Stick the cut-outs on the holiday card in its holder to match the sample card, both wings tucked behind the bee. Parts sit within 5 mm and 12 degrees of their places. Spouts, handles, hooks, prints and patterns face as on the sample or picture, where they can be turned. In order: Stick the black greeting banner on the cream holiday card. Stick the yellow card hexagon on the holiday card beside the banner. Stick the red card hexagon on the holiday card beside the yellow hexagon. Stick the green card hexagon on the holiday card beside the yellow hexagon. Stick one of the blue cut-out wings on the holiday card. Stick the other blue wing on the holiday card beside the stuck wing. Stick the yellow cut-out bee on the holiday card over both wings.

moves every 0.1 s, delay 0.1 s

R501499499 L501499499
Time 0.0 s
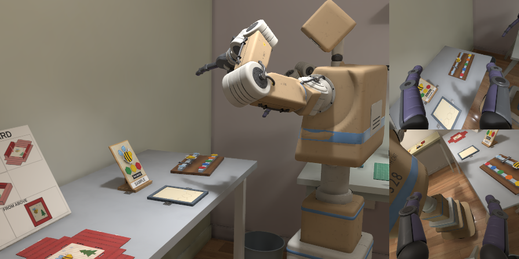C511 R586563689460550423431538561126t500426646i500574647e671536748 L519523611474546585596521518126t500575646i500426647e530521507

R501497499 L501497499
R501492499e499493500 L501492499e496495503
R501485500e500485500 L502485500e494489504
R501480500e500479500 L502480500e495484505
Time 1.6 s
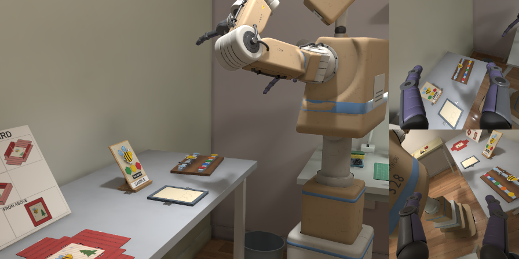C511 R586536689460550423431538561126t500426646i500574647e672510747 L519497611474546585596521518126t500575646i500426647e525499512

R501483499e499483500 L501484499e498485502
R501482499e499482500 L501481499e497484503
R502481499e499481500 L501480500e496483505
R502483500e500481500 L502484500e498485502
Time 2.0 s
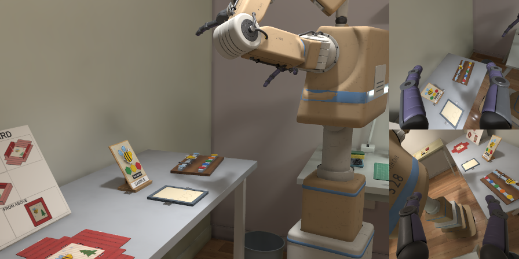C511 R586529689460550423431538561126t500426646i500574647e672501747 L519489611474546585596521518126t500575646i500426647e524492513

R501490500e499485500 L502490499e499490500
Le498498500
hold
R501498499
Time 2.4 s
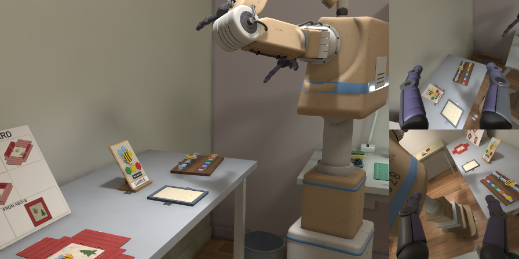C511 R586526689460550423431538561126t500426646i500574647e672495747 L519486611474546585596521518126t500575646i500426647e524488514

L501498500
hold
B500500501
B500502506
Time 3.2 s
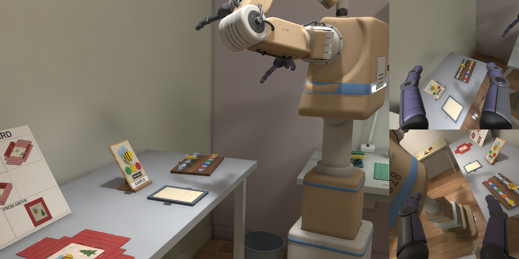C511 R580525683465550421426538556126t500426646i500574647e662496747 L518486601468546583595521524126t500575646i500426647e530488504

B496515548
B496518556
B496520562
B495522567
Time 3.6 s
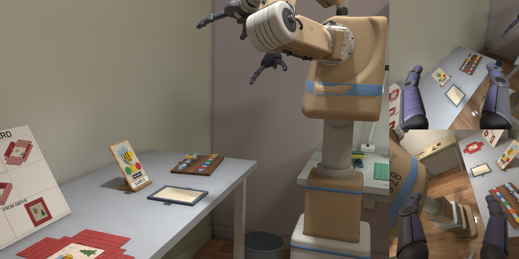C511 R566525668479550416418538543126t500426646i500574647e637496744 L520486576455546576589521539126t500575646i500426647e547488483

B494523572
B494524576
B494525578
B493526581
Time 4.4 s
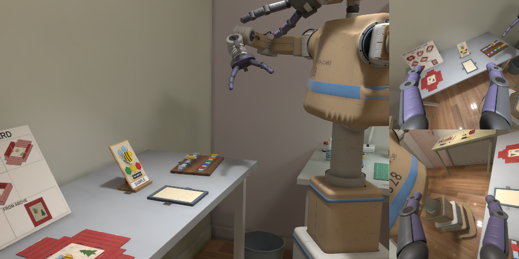C511 R545525616517550415408538504126t500426646i500574647e579496719 L543486514427546550564521574126t500575646i500426647e603488443

B494524575
B494523570
B495521565
B495519560
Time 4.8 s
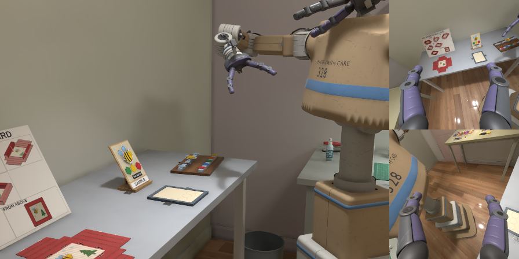C511 R544525586537550422410538481126t500426646i500574647e549496690 L566486486417546530544521587126t500575646i500426647e647488432

B496517554
B497515545
B497513538
B498510530
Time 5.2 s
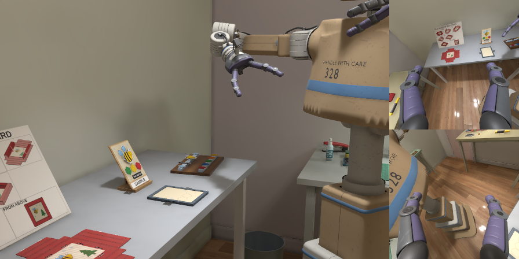C511 R546525570547550428413538469126t500426646i500574647e539496676 L582486473413546519532521592126t500575646i500426647e666488430

B499506521
B499503512
hold
hold
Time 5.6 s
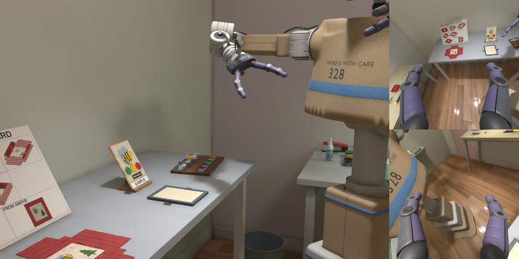C511 R548525563551550430415538465126t500426646i500574647e534496667 L588486469412546514527521594126t500575646i500426647e677488431

hold
hold
hold
hold
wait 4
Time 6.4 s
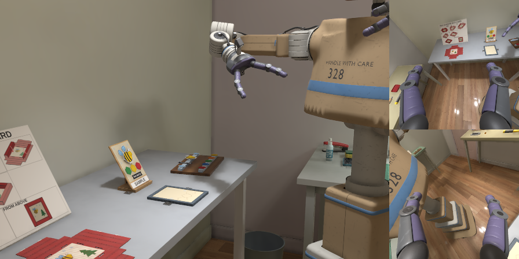C511 R548525564551550430415538465126t500426646i500574647e534496667 L588486469413546514527521594126t500575646i500426647e677488431

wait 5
R500500499501501499500
R499503495502504498500
R497507490504508497500
R495510485506512495500e493510490
R494512481507516493500e491515488
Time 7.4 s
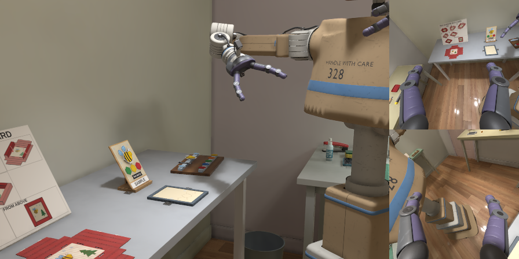C511 R547527561548551429414542471126t500426646i500574647e533496666 L588486469413546514527521594126t500575646i500426647e677488431

R492514478507519491500e493518487
R490515475507523488500e492523484
R488515472506527485500e493525483
R486515472505531482500e496531483
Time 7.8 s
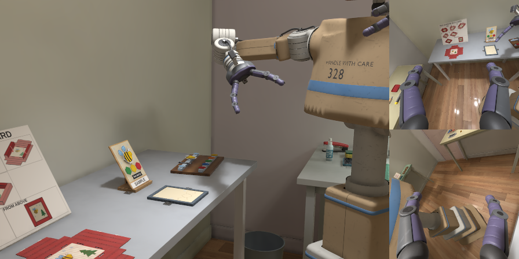C511 R543534551535553423417556500126t500426646i500574647e529504660 L588486469413546514527521594126t500575646i500426647e677488431

R483514474503534479500e500537484
R479514478500538475500e506543485
R474515484498542472500e511545487
R470516493496545470500e517547489
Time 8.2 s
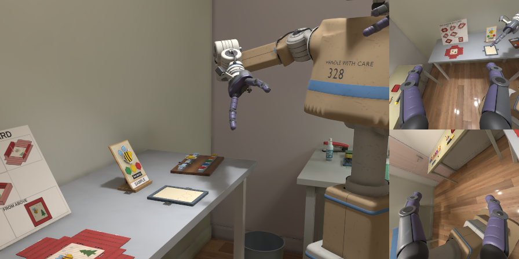C511 R534541539511549414450578538126t500426646i500574647e529520652 L588486469413546514527521594126t500575646i500426647e677488431

R466519504494547468500e524548492
R463524517492550467500e531547495
R462530530492552467500e537545497
R465535543491553468500e541540499
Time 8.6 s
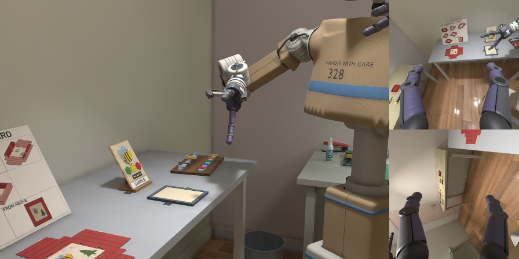C511 R518550540473546416523588541126t500426646i500574647e539540649 L588486469413546514527521594126t500575646i500426647e677488431

R470541557491554470500e545536501
R478543566493553475500e545530502
R487544574495552478500e546525503
R496540576496549482500e544518503
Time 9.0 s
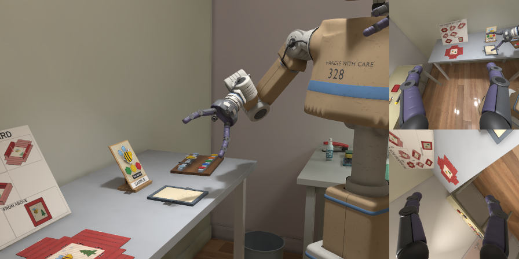C511 R503570568437560450575564481126t500426646i500574647e563557652 L588486469413546515527521594126t500575646i500426647e677488431

R504535574498544486500e540513503
R510530568500539489500e535510502
R513523558501532492500e529507501
R513517548502526495500e523505500
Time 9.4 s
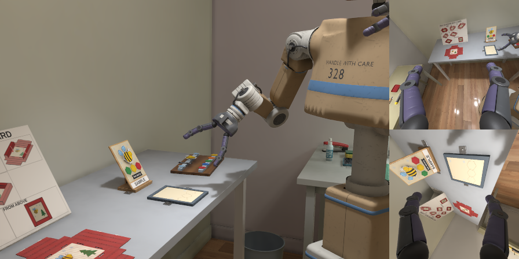C511 R505585599431572490560548436126t500426646i500574647e579561654 L588486469413546515527521594126t500575646i500426647e677488431

R510510533502517497500e515503499
R506504518502509499500e508502498
R503501507e502501498
R501500501500501500500e500501498
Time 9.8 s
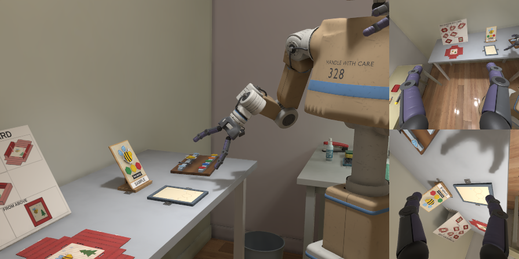C511 R509589612433574505547547425126t500426646i500574647e583561655 L588486469413546514527521594126t500575646i500426647e677488431

Re500501498
hold
hold
hold
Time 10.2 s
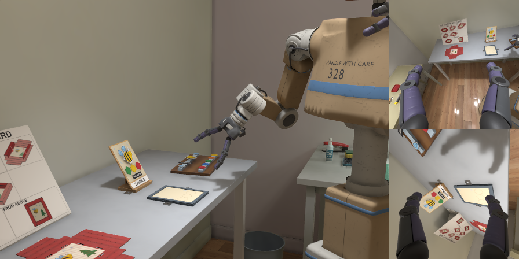C511 R509589612434575506546547425126t500426646i500574647e584562654 L588486469413546514527521594126t500575646i500426647e677488431

R501498501
hold
R501498501
hold
hold
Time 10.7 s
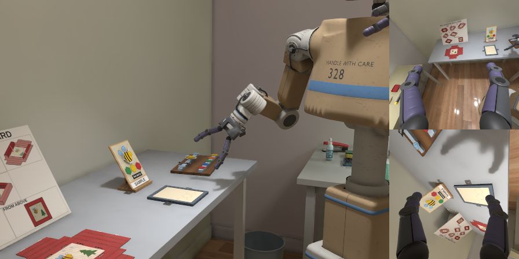C511 R509589612434575506546547425126t500426646i500574647e584562654 L588486469413546514527521594126t500575646i500426647e677488431

Rt500501500i500499500
R500499503500501500500t500512500i500488500
R499499506500502500500
R497499510500504500500t500510499i500490499
R496499513499506500500t500507499i500490499
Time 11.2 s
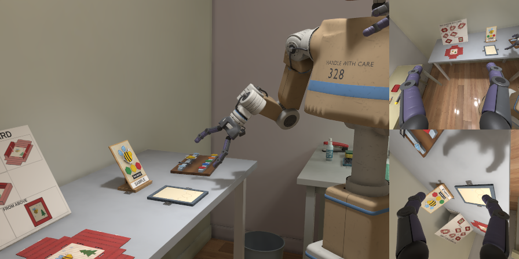C511 R508589613434575507545547424109t500437646i500562647e585562654 L588486469413546514527521594126t500575646i500426647e677488431

R494500518498509500500t500506500i500489500
R492500522497510499500t500506500i500488500
R490500526496512498500t500506500i500488498
R490501528496513496500t500507500i500488494
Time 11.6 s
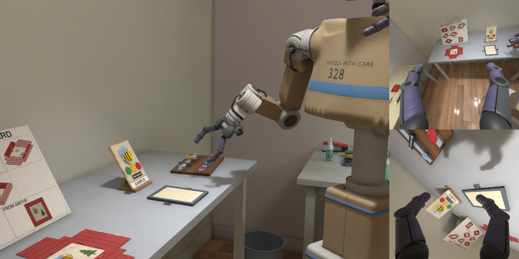C511 R505589622436576513535544417088t500445646i500549647e588564651 L588486469413546514527521594126t500575646i500426647e677488431

R489501529496514494500t500508500i500487488
R489502530495514492500t500508499i500487486
R489504530493514490500t500508496i500489490
R490506530493514489500t500508492i500490495
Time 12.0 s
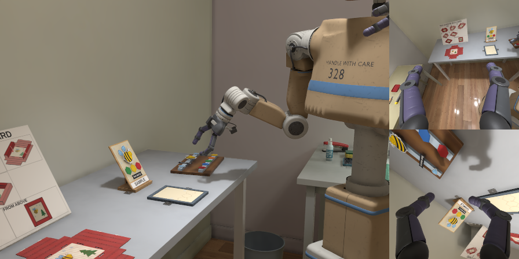C511 R501591633446582519523536409064t500453646i500534635e589569633 L588486469412546514527521594126t500575646i500426647e677488431

R490508530493514489500t500509490i500491499
R489509531493514489500t500512488i500495500
R489509530492514489500t500510492i500495500
R489510530492514489500t500507496i500496500
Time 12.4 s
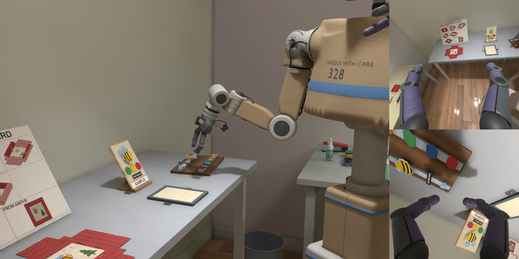C511 R496596647467593516506519402038t500468632i500523631e571567623 L588486469412546514527521594126t500575646i500426647e677488431

R489512529493514490500t500505499
R489514530493514490500t500505500
R490515529492514490500t500507500
R491514525492512490500t500504499i500497499
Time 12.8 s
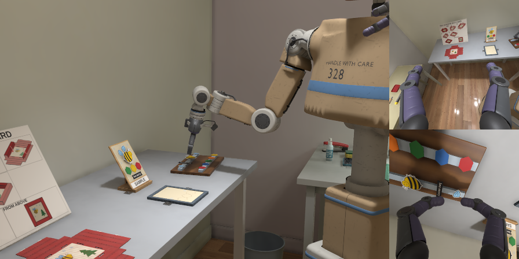C511 R492602657483598511490509401028t500475630i500519631e561563630 L588486469412546514527521594126t500575646i500426647e677488431

R493512521494510492500t500503500i500499500
R495510516496508494500t500501499i500496499
R497506510497505496500t500501500i500501500
R499503506498503497500t500501500
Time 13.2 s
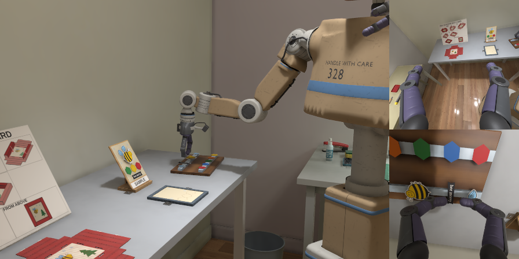C511 R489608666497600502475501403022t500479630i500517630e552555639 L588486469413546514527521594126t500575646i500426647e677488431

hold
hold
R501498500
hold
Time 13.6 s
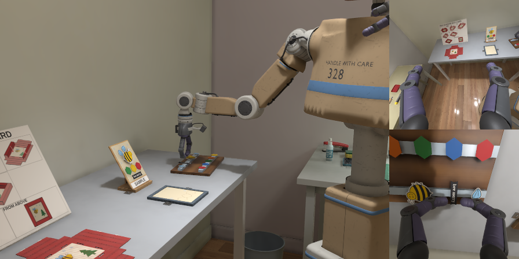C511 R488609668500600500473500404022t500480630i500519630e550553641 L588486469413546514527521594126t500575646i500426647e677488431

hold
R502509500
R503517499
R503514500
R502508500
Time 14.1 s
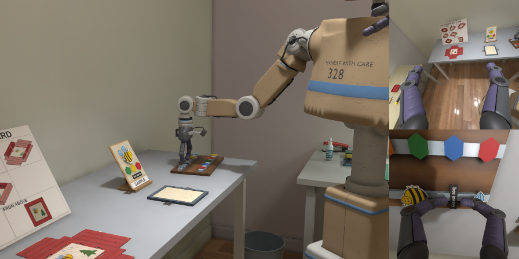C511 R489614668500600500473501404022t500480630i500519630e551554642 L588486469413546514527521594126t500575646i500426647e677488431

R501503500
hold
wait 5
R501498499
hold
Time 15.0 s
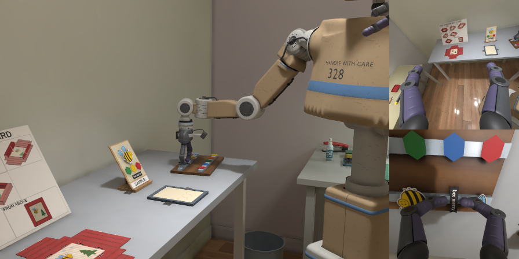C511 R489615668500600500473501404022t500480630i500519630e551554643 L588486469413546514527521594126t500575646i500426647e677488431

hold
hold
R501500501
R501501501
hold
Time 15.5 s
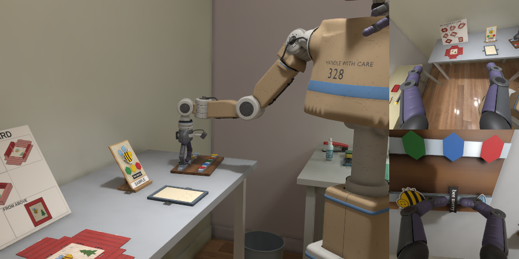C511 R489616668500600500473501404022t500481630i500519630e551554643 L588486469413546514527521594126t500575646i500426647e677488431

R502500500
Ri500500501
hold
Rt500505501i500496501
R501498500
R501497500t500504500i500495500
Rt500503500i500495500
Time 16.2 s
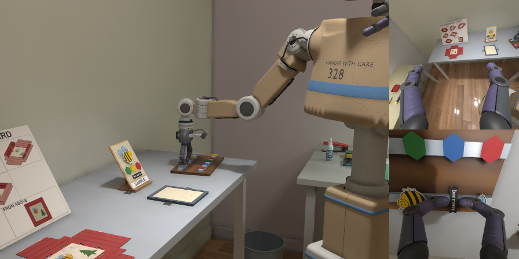C511 R489615668500600501473501404016t500484630i500516631e551554642 L588486469413546514527521594126t500575646i500426647e677488431

R501498500t500503500i500495500
Rt500498500i500495500
Ri500495500
Rt500501499i500498499
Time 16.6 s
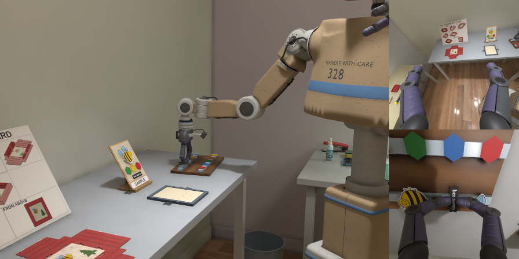C511 R489615668500600500473500404009t500486631i500511631e551554642 L588486469413546514527521594126t500575646i500426647e677488431

Rt500504499i500497498
hold
Ri500496498
R501499500500500501500
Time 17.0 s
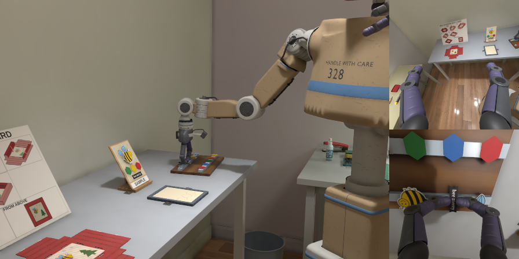C511 R489615668500600500473501404009t500486630i500511631e551554642 L588486469413546514527521594126t500575646i500426647e677488431

R501498499502500507500
R502498499503500513500
R503496500504500513500
R503494501503500511500
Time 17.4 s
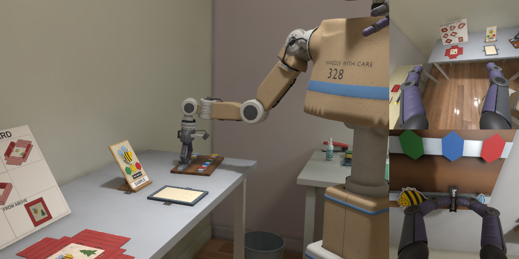C511 R489615667488599504473500404009t500486631i500511631e558560639 L588486469413546514527521594126t500575646i500426647e677488431

R502492500502500509500
R501492500502500507500
R501495500
R501497501500500502500
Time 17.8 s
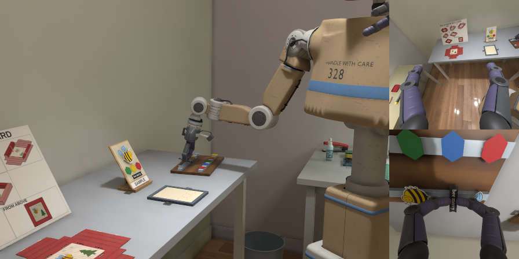C511 R489612668476597507473501404009t500486631i500511631e563562636 L588486469413546514527521594126t500575646i500426647e677488431

R501498501500500501500
R500499500
hold
hold
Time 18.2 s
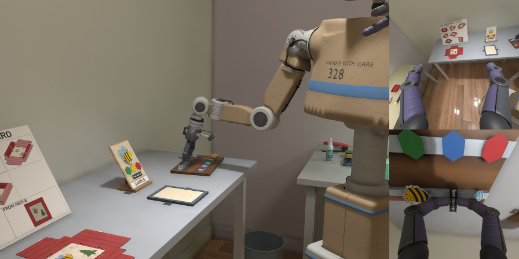C511 R489612668475597507473500404009t500486631i500511631e563563635 L588486469413546514527521594126t500575646i500426647e677488431

R502497499500502501500
R502495497500504502500
R502495493501507503500
R502495490501510504500
